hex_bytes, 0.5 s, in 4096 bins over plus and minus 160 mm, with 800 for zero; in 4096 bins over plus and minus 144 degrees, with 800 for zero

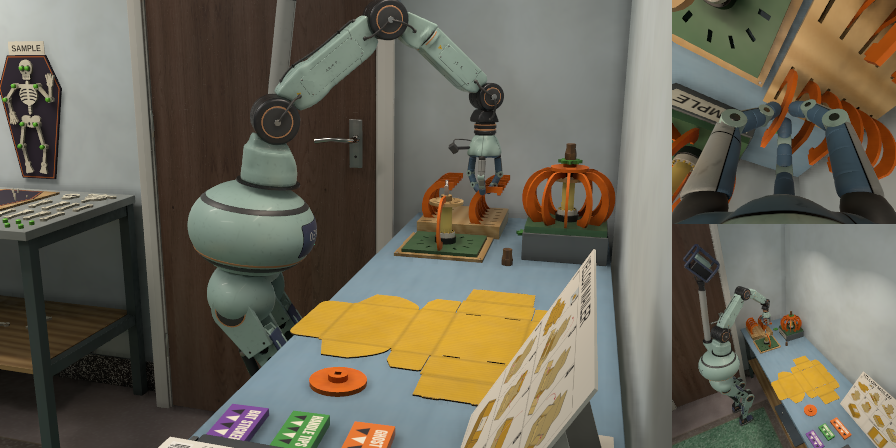R 401 392 2011, 0 100 -3, 33 3 94, 11, tips 0 -13 147, 12 7 146, -12 7 147. Base. Camera 1307, 0 24 97, 100 1 0

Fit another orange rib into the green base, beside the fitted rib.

8007FB7698008007FCF6F8008F17626F175A73590975772D800800800
